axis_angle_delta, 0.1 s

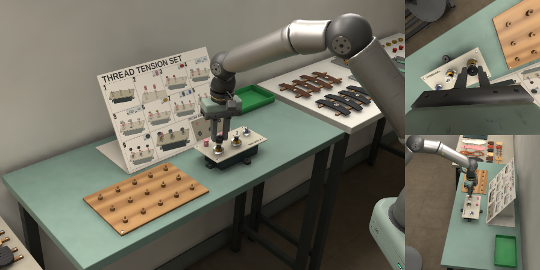R 503 -354 960, 0 0 -100, 98 20 0, 24. Base. Camera 745 866 1685, -13 -85 -50, -99 13 4

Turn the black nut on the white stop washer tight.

position: 0.1 0.0 0.0; rotation: -0.02 0.01 -1.00 28.0; gripper: 1.8
base: 0.0 0.0 0.0
